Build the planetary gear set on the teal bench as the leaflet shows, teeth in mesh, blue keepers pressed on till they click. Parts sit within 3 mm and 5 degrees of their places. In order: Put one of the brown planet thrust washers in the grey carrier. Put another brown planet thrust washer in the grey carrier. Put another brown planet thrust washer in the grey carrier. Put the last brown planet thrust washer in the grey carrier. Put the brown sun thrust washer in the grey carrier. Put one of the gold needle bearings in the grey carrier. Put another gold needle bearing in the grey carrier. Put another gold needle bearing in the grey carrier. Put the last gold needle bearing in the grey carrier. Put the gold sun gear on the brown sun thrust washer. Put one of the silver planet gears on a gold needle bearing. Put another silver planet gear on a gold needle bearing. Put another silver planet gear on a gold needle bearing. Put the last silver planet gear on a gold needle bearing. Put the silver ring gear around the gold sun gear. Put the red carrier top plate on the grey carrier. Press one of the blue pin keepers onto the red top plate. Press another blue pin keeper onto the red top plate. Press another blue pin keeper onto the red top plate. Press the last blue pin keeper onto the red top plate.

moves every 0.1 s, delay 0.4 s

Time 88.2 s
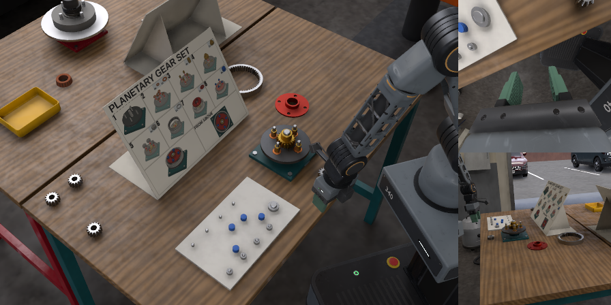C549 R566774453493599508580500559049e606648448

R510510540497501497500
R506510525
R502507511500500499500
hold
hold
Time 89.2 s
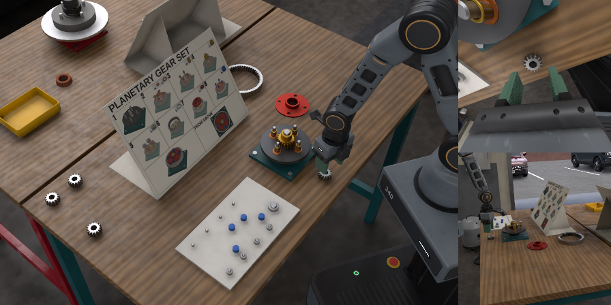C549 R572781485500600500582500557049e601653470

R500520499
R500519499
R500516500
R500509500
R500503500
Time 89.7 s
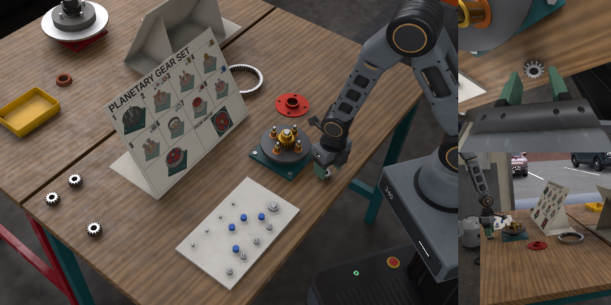C549 R572787485500600500582500557049e596657473

hold
R500500500500500500481
hold
hold
hold
hold
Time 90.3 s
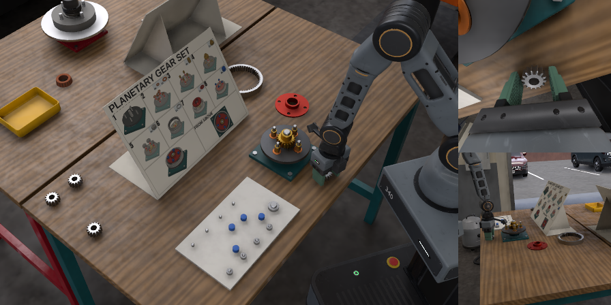C549 R572793485500600500582500557049e590662475

hold
hold
hold
hold
hold
R499490501
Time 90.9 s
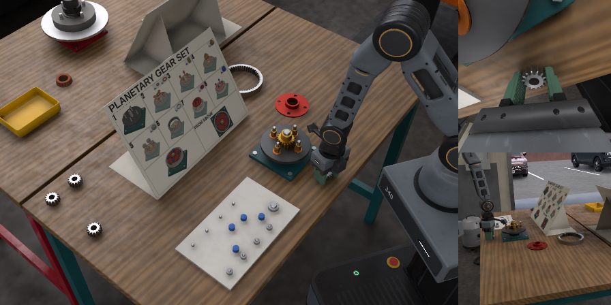C549 R572793485500600500582500557038e590662475

R497479504
R491470511500496500500
R484466519500491500500
R480464525500488500500
R479465527500488500500
R478467527500488500500
R479470525500489500500
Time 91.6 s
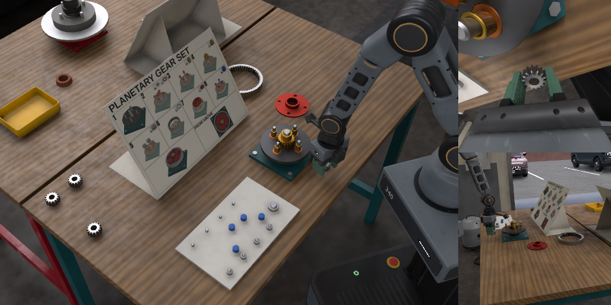C549 R569783488500600500580500561038e596657473

R485481519501492500500
R492494511501496500500
R496500504500498500500
hold
R500500500
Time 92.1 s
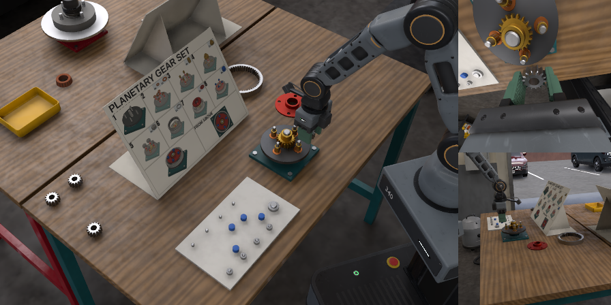C549 R558766502500600500565500576038e604652472

hold
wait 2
R494502493
R489506487500501500500
R491509489
R496510496
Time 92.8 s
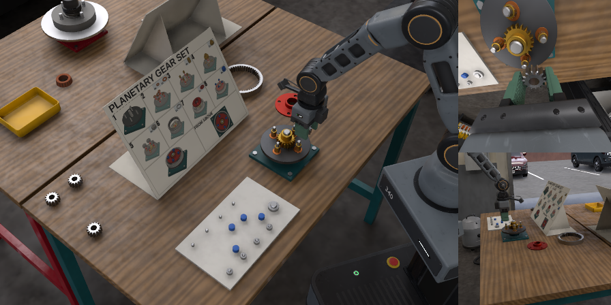C549 R557766503500600500563500578038e603653473

R500514500
R500517500
R500515500
R500511500
R501513500
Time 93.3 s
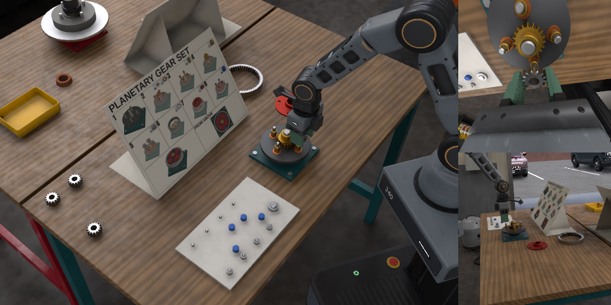C549 R553768499500600500563500577038e600654473

R501516500500500500510
R500511500500500500506
hold
hold
hold
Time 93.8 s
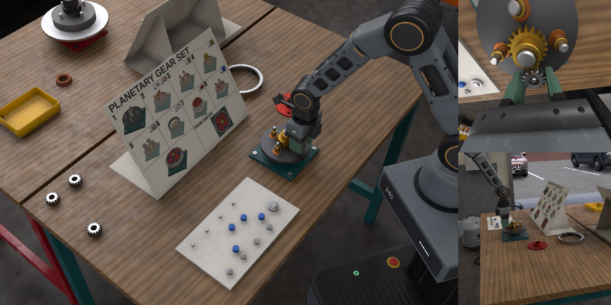C549 R553777500500600500563500577038e595658475

hold
hold
hold
R500492500
R500482500
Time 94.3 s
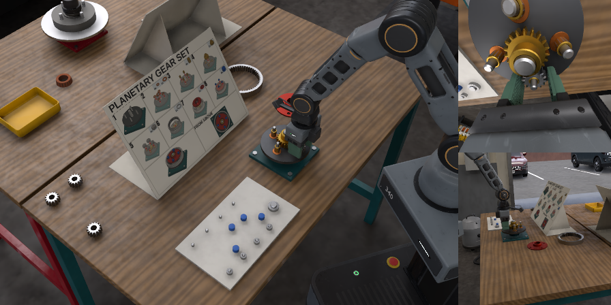C549 R553780500500600500563500577044e593660476

R500473500
R500469500
R500473500
R500481500
R499490500
hold
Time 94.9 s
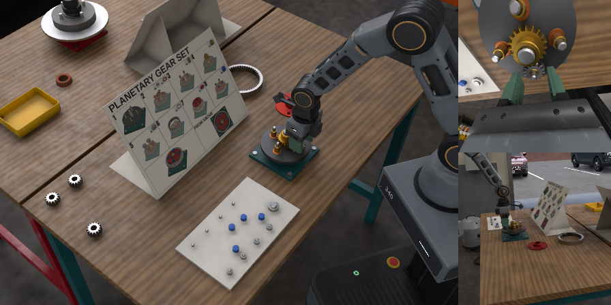C549 R553773500500600500563500577044e597656474

R500500500
hold
hold
B507500501
B519500502
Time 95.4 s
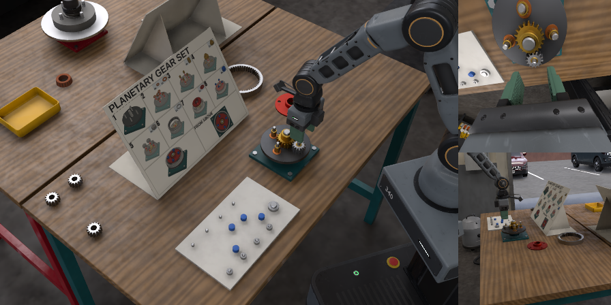C549 R553764500500600500563500578044e603652471

B533500505
B545500507
B554501508
B559501508
B563501508
B562500507
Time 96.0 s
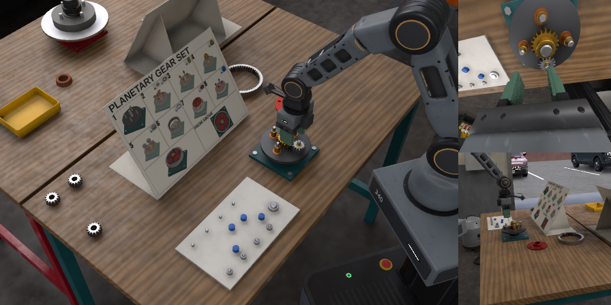C549 R544764496500600500563500578044e595652469

B558500507
B551500507
B542500506
B529500504
B515500502
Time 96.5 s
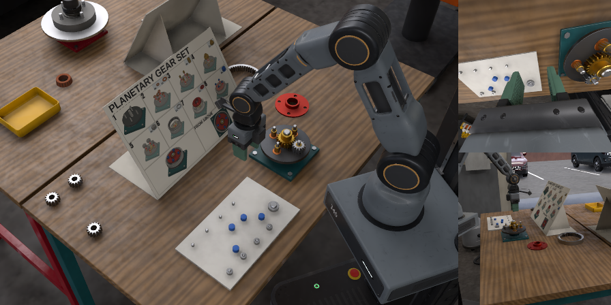C549 R512764483500600500560500580044e565652457

B509500498
B516500489
B532500479
R497501500 B545499472
B553499468
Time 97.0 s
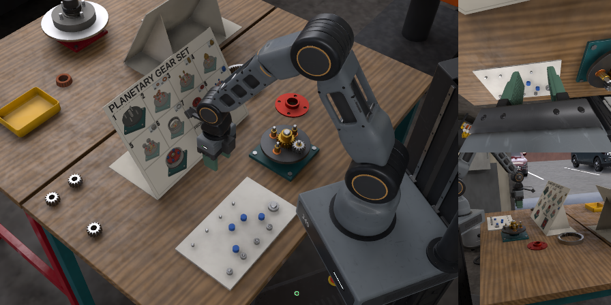C549 R496764475500600500559500581044e547652450

B554498468
B550499471
B540499477
B526500486
R502499500
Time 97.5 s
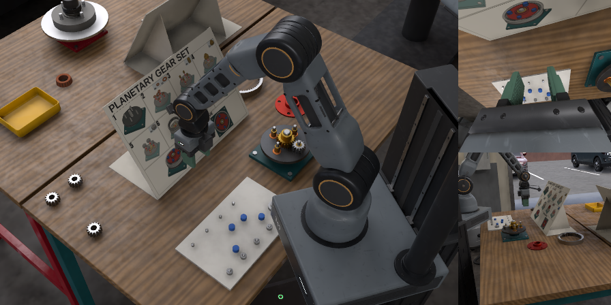C549 R482764477500600500565500576044e531652448

hold
hold
hold
R493504489500499500504
R488507476
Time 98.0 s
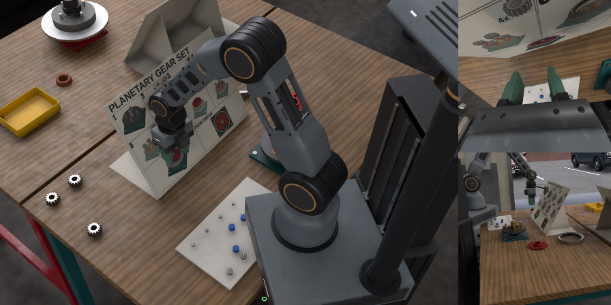C549 R468764480500600500570500571044e515652447

R480510465500498500500
R473512460500497500500
R467513461500497500500
R464513464500497500500
R460512468
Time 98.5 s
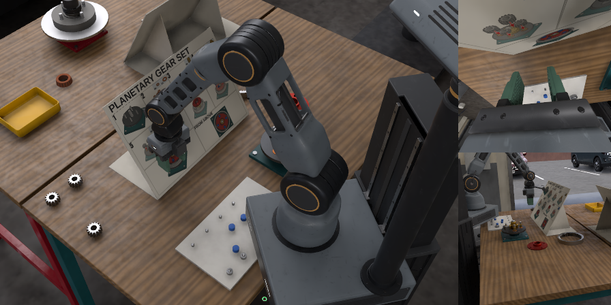C549 R465766473500600500569500572048e513653445

R456512472500498501500
R452511477500498501500
R450510481500498500500
R448510482499498500500
R450510483
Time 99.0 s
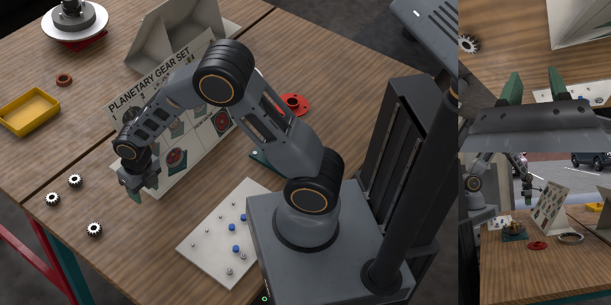C549 R447773453501600500566499575048e501659438

R462511488500499501500
R477511493
R489507497
hold
hold
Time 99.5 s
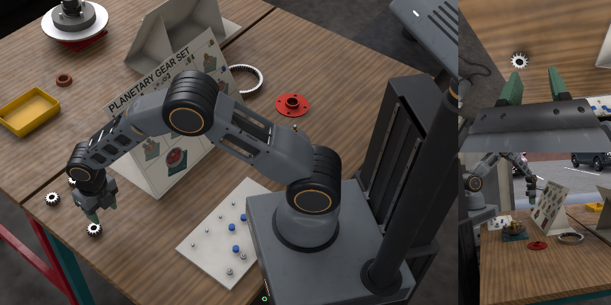C549 R421778443501600500563500577048e486673433

hold
hold
R497506498
R495512496
R496517496
R499520499
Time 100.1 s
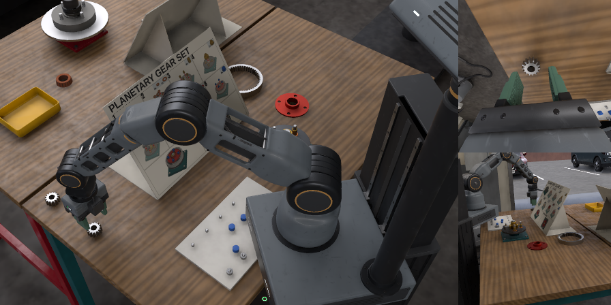C549 R417781441500600500563500578048e482679432

R501520500
R500517500
R500511500
hold
R500500500
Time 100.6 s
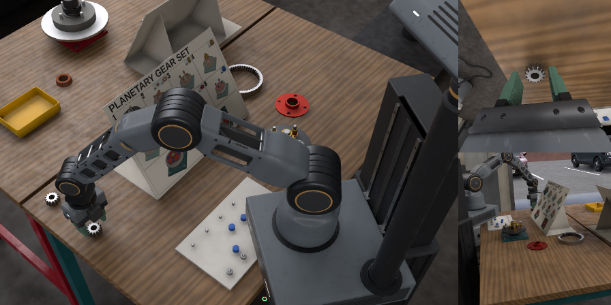C549 R415787440500600500563500578048e479684432

R500499500500500500481
hold
R500500500
hold
hold
hold
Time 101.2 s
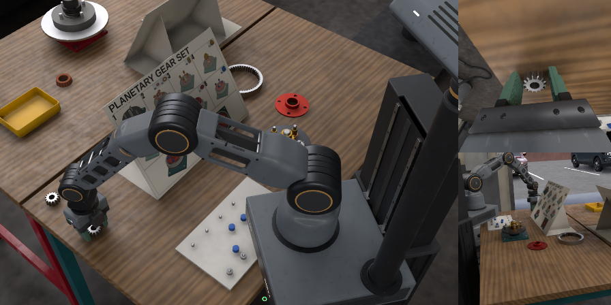C549 R415792440500600500563500578048e478687432

hold
hold
R503489500
R509479500
R523474502
R538476504
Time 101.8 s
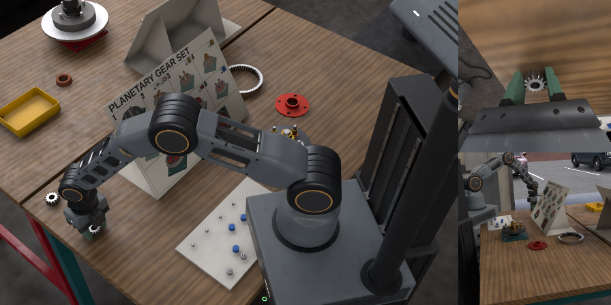C549 R415792440500600500563500578038e478687432

R547478507
R550482511
R551485515
R550486519
R549488522
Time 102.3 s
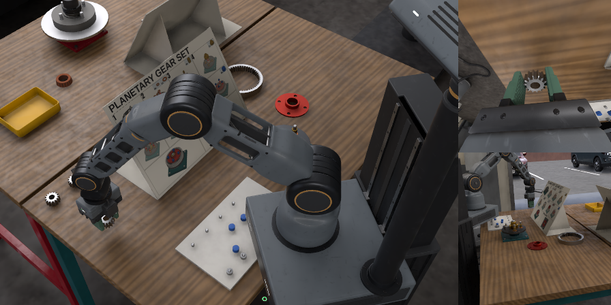C549 R427782441499600500563500578038e485675432

R548490525
R547491528
R547492530
R545493532
R544494533
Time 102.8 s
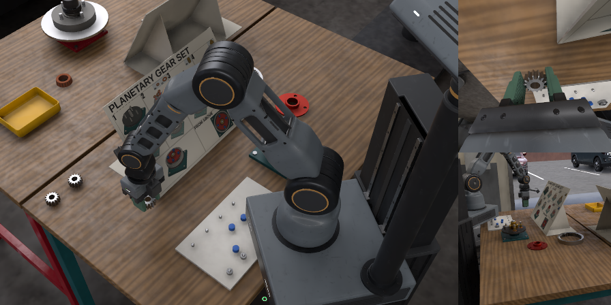C549 R454775451499600500563500578038e501658436

R544494534500500499500
R544494534
R544495534
R543495535
R543494535
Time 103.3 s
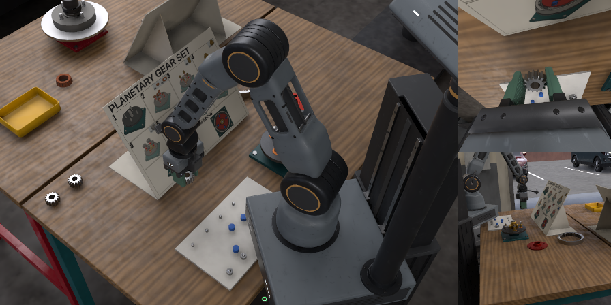C549 R478771468499600500563500578038e515651443

R544494535
R544495535
R543495535
R543494535
R544494534
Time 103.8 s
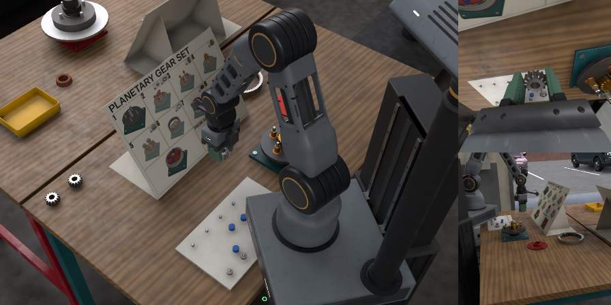C549 R501768487500600500563500578038e528648449

R545494534
R542496532
R531501524
R520504516
R509504507
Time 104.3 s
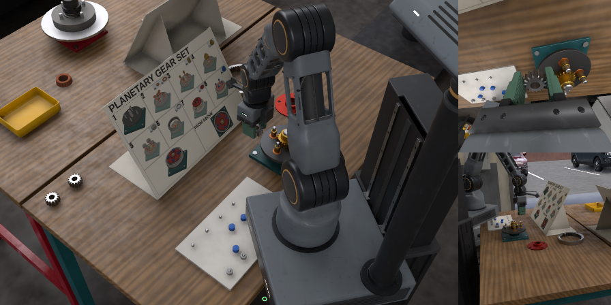C549 R524765505500600500563500578038e537648455

R503501503500500500500
hold
hold
hold
R499508499500499500500
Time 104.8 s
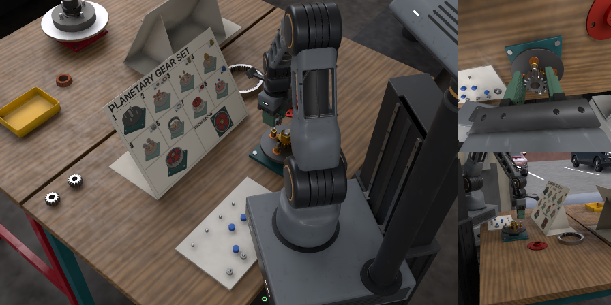C549 R535766514500600500563500578038e543651461

R499515498
R499518499500499500500
R500517500
R500514500
R500511500
R500512500
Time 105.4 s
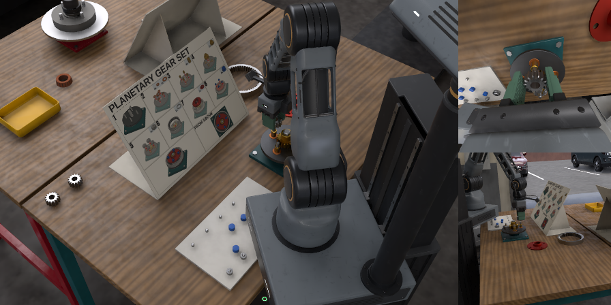C549 R535769514500600500562500578038e542652464

R500515499500500500510
R500511500500500500506
hold
hold
hold
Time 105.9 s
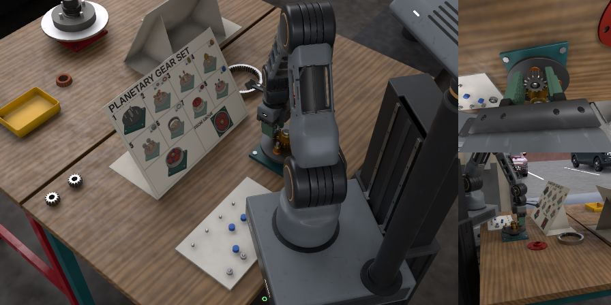C549 R535777514500600500562500578038e541656469

hold
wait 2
R500487500
R499474499500500500504
R493467495
R484469490500501500500
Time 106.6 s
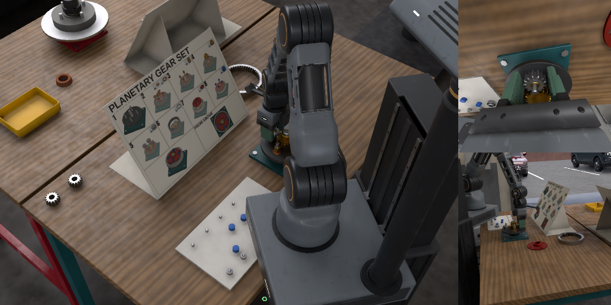C549 R535780514500600500562500578044e541658471

R471479482500502500500
R461490475500502501500
R455495471501503501500
R455496470501503501500
R455496469501503502500
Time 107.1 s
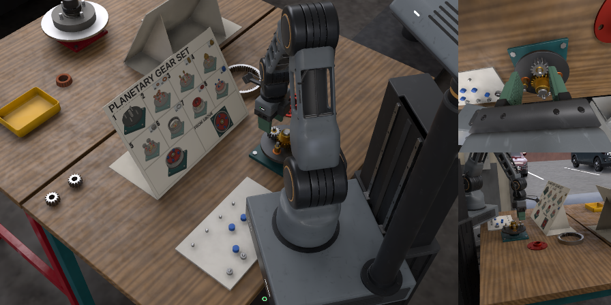C549 R532767512500600500562500578048e541651461

R455495469
R454494469500502502500
R455494468501503502500
R455495468501503502500
R455495468500503501500
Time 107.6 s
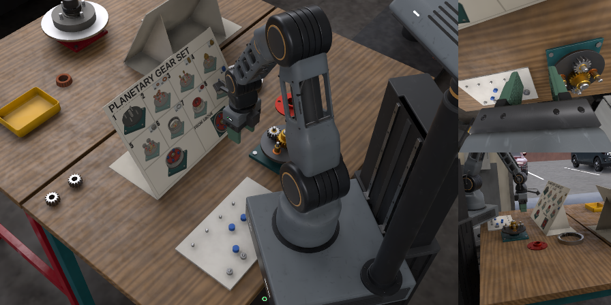C549 R510763496499600502566499575048e534647450

R454496468500503501500
R454496469501503502500
R454497470
R453498471500502502500
R451501472500503501500
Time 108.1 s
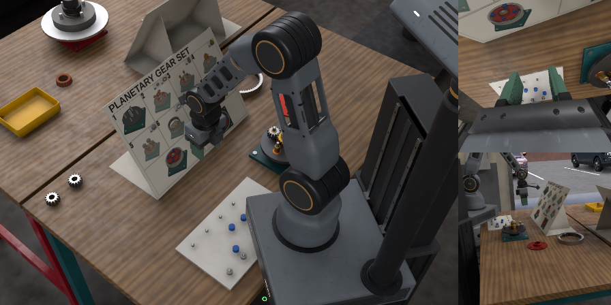C549 R486760479497600504570499572048e528646441

R450502474501503501500
R449504477501503502500
R448507481501503502500
R448510487501503502500
R447513492
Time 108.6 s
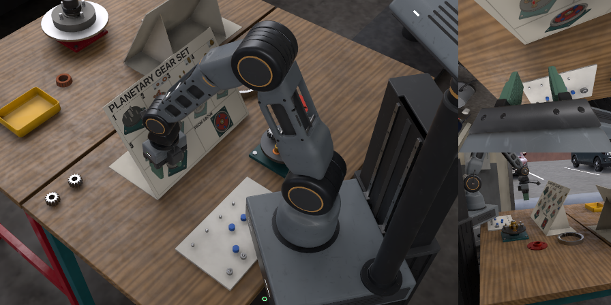C549 R462759463496600506573499568048e517649437

R448516500501502502500
R450519508501503502500
R453521517501503501500
R457523525501502501500
R461524532501502502500
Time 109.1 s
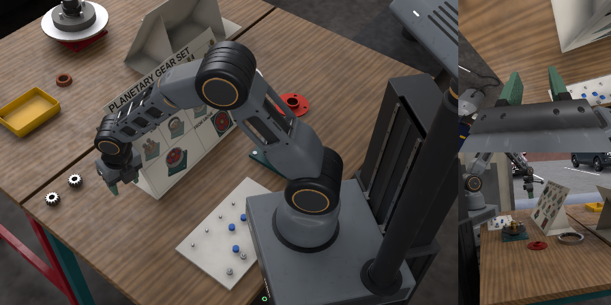C549 R435762453494600508576499564048e500659435

R466524537501502502500
R469524540501502501500
R473524540501502501500
R481522530
R489518519
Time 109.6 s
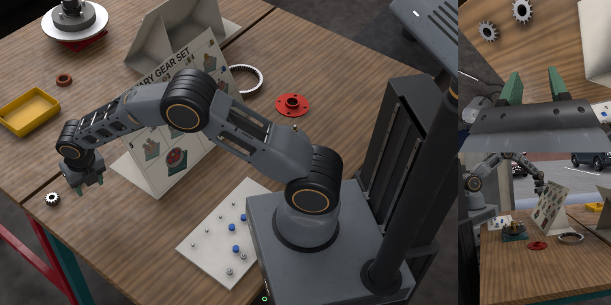C549 R410773462493599510579500561048e483679440

R495510509
R498504504
hold
hold
hold
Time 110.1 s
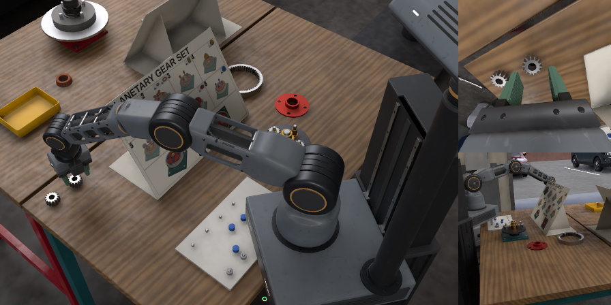C549 R398784478493599511581500559048e475703448

R498507501500501500500
R496514501
R496518500
R498517500
R500510500
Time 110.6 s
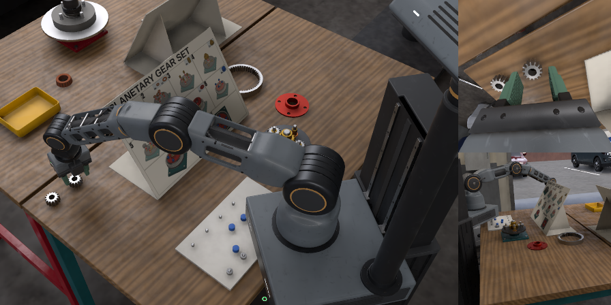C549 R397785479492599511581500559048e475704448

hold
R500500500
R500500500500500500481
hold
hold
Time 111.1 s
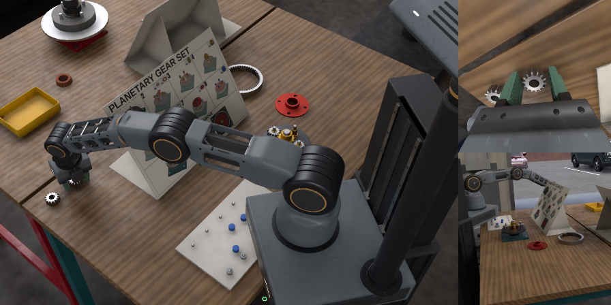C549 R396792480492599511581500558048e474712448

hold
hold
hold
hold
hold
R502490497
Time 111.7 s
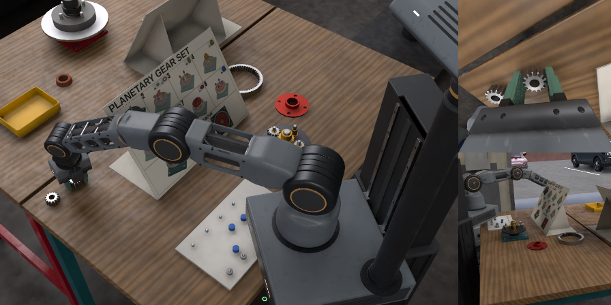C549 R396792480492599511581500558038e474712448

R505479493500501500500
R512472482500504501500
R521474470500507500500
R527476463500509500500
R530478461500510499500
R535478465500511499500
